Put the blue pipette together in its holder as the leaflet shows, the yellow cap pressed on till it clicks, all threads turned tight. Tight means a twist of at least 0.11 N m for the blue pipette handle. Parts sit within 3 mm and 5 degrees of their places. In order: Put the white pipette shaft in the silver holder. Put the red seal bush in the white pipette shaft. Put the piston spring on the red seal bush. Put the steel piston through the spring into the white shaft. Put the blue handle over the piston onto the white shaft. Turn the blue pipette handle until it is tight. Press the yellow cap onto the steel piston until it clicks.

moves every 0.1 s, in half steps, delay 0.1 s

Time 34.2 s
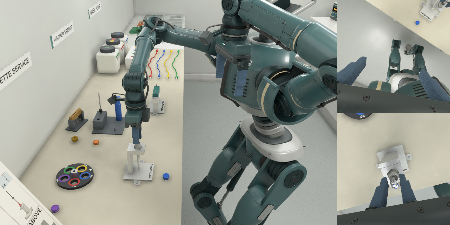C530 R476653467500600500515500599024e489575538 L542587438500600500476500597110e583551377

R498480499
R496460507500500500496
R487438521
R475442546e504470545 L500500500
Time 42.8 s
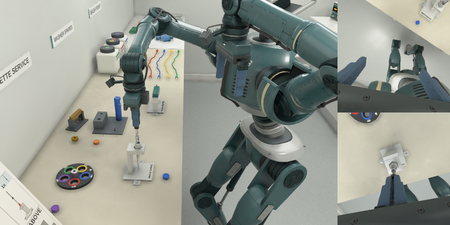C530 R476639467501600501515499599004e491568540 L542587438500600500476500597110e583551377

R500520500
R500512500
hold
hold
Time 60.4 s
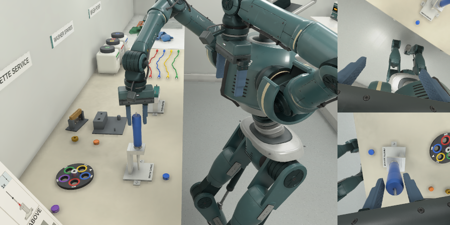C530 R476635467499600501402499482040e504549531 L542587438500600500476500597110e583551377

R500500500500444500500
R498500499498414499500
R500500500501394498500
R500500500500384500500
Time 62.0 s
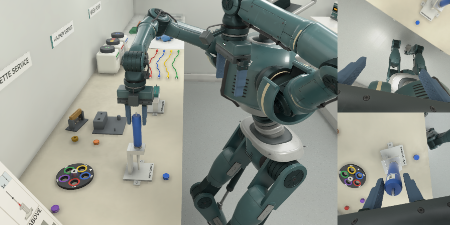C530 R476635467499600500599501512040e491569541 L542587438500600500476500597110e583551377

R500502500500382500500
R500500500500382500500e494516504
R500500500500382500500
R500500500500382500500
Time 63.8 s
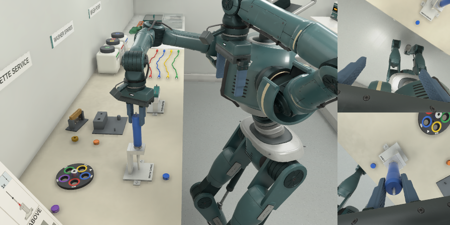C530 R476635467499600500410499543031e487580542 L542587438500600500476500597110e583551377

R500500500500528500500
R500500500500558500500
R500500500500586500500e503488499
R500500500500606500500
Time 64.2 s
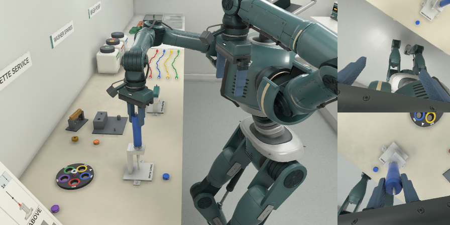C530 R476635467500600501432499573031e488578542 L542587438500600500476500597110e583551377

R500500500500614500500
R500500500500616500500e504484499
R500500500500618500500
R500500500500618500500
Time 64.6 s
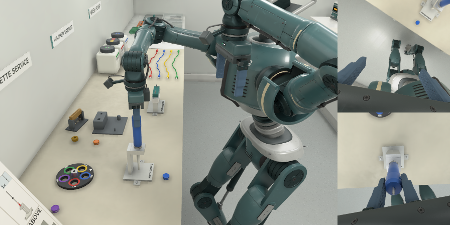C530 R476635467500600501510499600031e489575542 L542587438500600500476500597110e583551377

R500500500500618500500e506480500
R499500502500616500500
R499500502500618500500
R500500500500618500500
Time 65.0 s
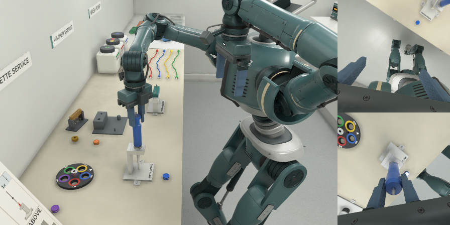C530 R476635467500600500582500557031e490572542 L542587438500600500476500597110e583551377

R500500500502618501500e510476495
R500500500502616501500
R502500501502616501500
R502500501500618500500
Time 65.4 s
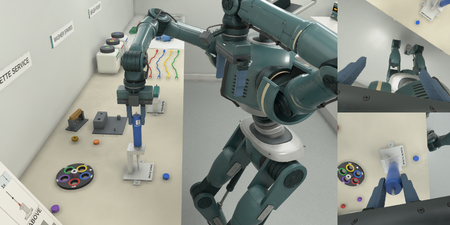C530 R476635467500600500597500475031e491567540 L542587438500600500476500597110e583551377

R502500501500618500500e513474494
R502500501500618500500
R502500501503616499500
R502500501501616498500
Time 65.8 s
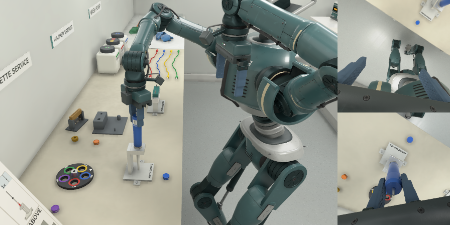C530 R476635467499600500544500410031e494562539 L542587438500600500476500597110e583551377

R500500500501618498500e517472487
R500500500500618500500
R502500501503616499500
R502500501503616499500
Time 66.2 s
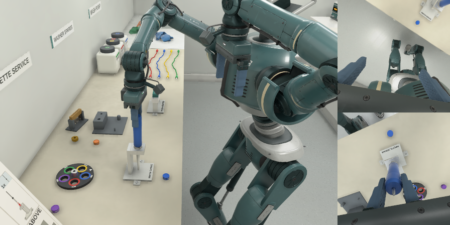C530 R476635467500600500460499408031e498557536 L542587438500600500476500597110e583551377

R500500500503618499500
R502500501503612499500
R502500501502592501500
R502500501502564501510
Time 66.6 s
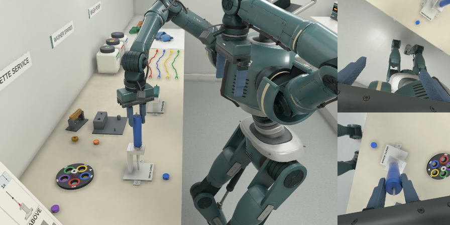C530 R476635467499600500407499463031e502552533 L542587438500600500476500597110e583551377

R501500503501534498500
hold
hold
R501500498500494500500
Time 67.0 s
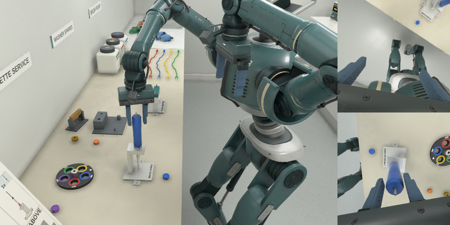C530 R476635468500600500402500478041e502551532 L542587438500600500476500597110e583551377

R501500498500472500500
R500500500500444500500
R497500501500414500500
R497500501500394500500
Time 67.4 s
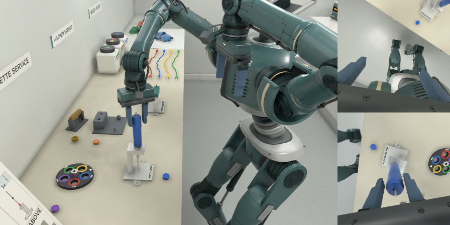C530 R476635467500600500418500443041e500554534 L542587438500600500476500597110e583551377

R500500500500386500500e483522513
R500500500499382502500
R500500500499382502500
R500502500500382500500
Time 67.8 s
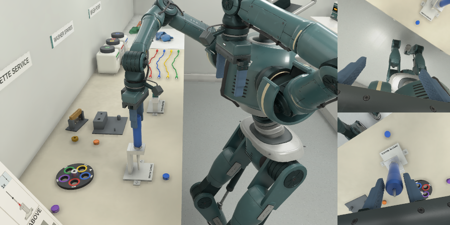C530 R476635467499600500489500401041e496559537 L542587438500600500476500597110e583551377

R500502500500382500500
R500500500500382500500
R500498500500382500500e489520507
R498500499500382500500
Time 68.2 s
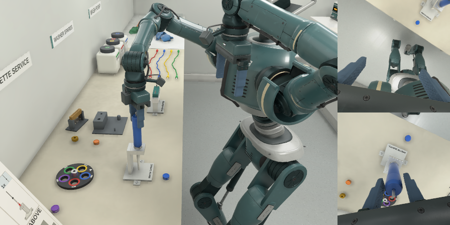C530 R476635467500600500569500428041e493564539 L542587438500600500476500597110e583551377

R500500500500382500500
R500500500500382500500
R499500502500382500500
R498500499500382500500e492518504
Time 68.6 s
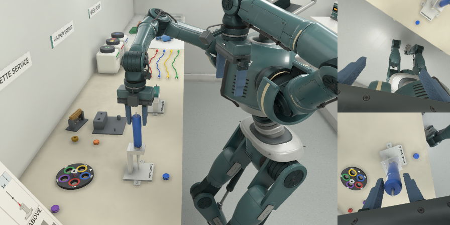C530 R476635467500600501600500506041e491570541 L542587438500600500476500597110e583551377

R500500500500382500500
R500502500500382500500
R500502500500382500500
R500500500500382500500e495516503
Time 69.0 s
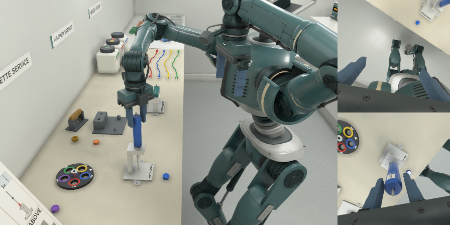C530 R476636467500600500560500580041e489574542 L542587438500600500476500597110e583551377

R500500500500382500500
R500500500500382500500
R500500500500382500500
R500500500500382500500e497508501
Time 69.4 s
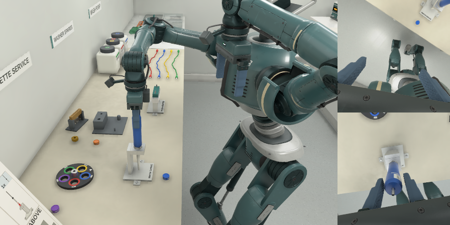C530 R476636467500600500477500597041e488577542 L542587438500600500476500597110e583551377

R500500500500382500500
R500500500500386500500
R500500500502408501500
R500500500502436501486
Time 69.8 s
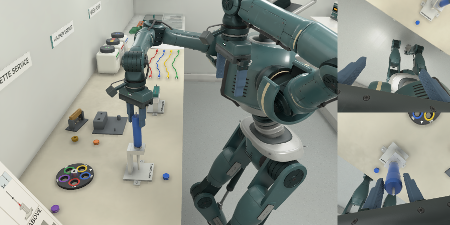C530 R476636467500600500415500552041e487579542 L542587438500600500476500597110e583550377

R500500500500466500500
hold
hold
hold
